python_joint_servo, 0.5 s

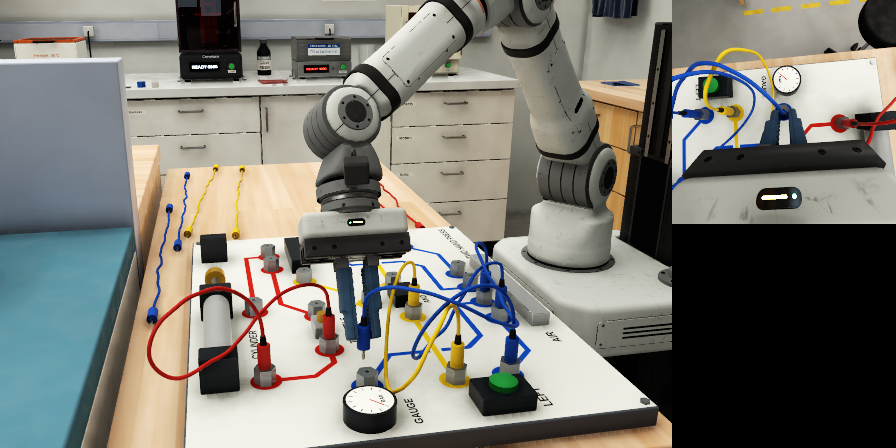R joints -35 35 84 34 48 -75, 557 459 82, 0 51 -86, 100 -1 0, 12. Torso joints 393. Base. Camera 701 1074 402, -18 -93 -31, -98 19 0
arm.servo_j([-0.607, 0.612, 1.460, 0.602, 0.833, -1.317])
arm.gripper.move(0.012)
torso.move(0.393)
base.move(0.000, 0.000, 0.000)

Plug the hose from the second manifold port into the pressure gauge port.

arm.servo_j([-0.624, 0.621, 1.435, 0.591, 0.838, -1.289])
arm.gripper.move(0.000)
